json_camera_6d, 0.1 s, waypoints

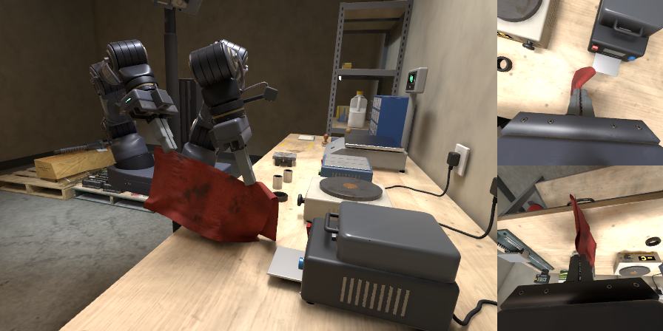R -171 -42 605, 44 89 -10, 41 -10 91, 2. L 1 25 564, 30 93 21, -13 26 -96, 2. Camera 321, 3 -96 -27
{"right": {"position": [-0.171, -0.042, 0.605], "rotation": [-0.800, 0.442, 0.407, 0.408, -0.097, 0.908], "gripper": 0.002}, "left": {"position": [0.001, 0.025, 0.564], "rotation": [0.945, -0.257, -0.200, -0.132, 0.260, -0.957], "gripper": 0.002}}

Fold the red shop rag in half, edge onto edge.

{"right": {"position": [-0.165, -0.083, 0.593], "rotation": [-0.810, 0.432, 0.395, 0.404, -0.077, 0.912], "gripper": 0.005}, "left": {"position": [0.003, -0.006, 0.558], "rotation": [0.940, -0.305, -0.156, -0.074, 0.265, -0.961], "gripper": 0.005}}
